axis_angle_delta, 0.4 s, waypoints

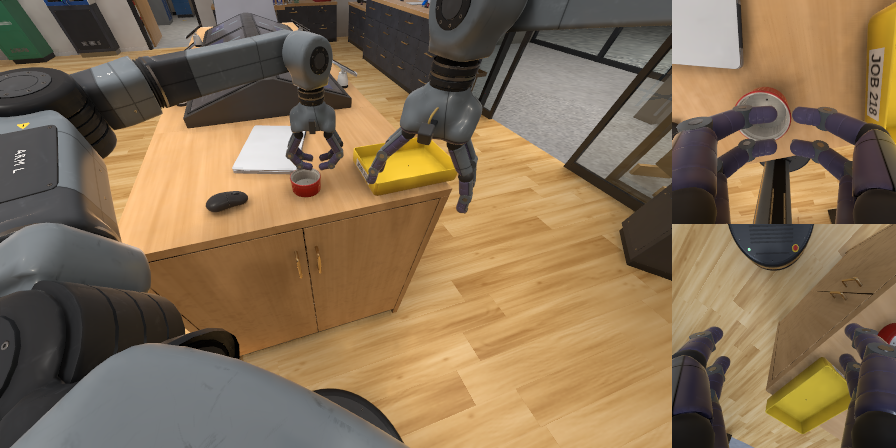R 528 77 184, 0 0 -100, 0 100 0, 151, tips 22 -87 176, 22 87 176, -22 87 176, -22 -87 176. L 615 368 77, 0 0 -100, 50 -87 0, 16, tips 22 18 156, 22 -17 156, -22 -17 156, -22 17 156. Camera 118 38 485, 59 32 -74, 47 -88 0

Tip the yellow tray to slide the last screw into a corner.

right position: 0.1 -0.1 -0.1; rotation: 0.62 0.78 0.01 0.1
left position: 10.2 -10.5 0.4; rotation: 0.93 0.34 -0.11 0.2; thumb: 0.0 0.0 0.0; index: 0.0 0.0 0.0; middle: 0.0 0.0 0.0; ring: 0.0 0.0 0.0
